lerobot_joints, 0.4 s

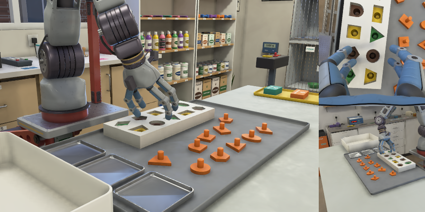R joints 13 16 126 37 49 -50, 715 23 78, 3 46 -89, 98 14 11, 88, tips 18 -54 146, 18 50 147, -18 49 147, -18 -49 146. Torso joints 356. Base. Camera 1270 -583 318, -64 72 -27, 74 67 1
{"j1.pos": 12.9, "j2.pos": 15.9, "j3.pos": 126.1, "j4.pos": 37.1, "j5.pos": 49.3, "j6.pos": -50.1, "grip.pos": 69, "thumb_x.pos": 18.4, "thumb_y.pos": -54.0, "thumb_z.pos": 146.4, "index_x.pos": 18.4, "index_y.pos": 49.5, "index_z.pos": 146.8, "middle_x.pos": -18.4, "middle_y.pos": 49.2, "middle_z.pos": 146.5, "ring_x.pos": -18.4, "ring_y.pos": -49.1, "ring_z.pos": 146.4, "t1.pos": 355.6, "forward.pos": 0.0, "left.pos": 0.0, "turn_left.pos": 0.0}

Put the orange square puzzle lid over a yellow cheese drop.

{"j1.pos": 7.7, "j2.pos": 17.1, "j3.pos": 121.6, "j4.pos": 30.1, "j5.pos": 46.9, "j6.pos": -39.0, "grip.pos": 47, "thumb_x.pos": 18.4, "thumb_y.pos": -40.8, "thumb_z.pos": 146.4, "index_x.pos": 18.4, "index_y.pos": 31.3, "index_z.pos": 146.8, "middle_x.pos": -18.4, "middle_y.pos": 30.1, "middle_z.pos": 146.6, "ring_x.pos": -18.4, "ring_y.pos": -30.2, "ring_z.pos": 146.5, "t1.pos": 355.7, "forward.pos": 0.0, "left.pos": 0.1, "turn_left.pos": 0.0}
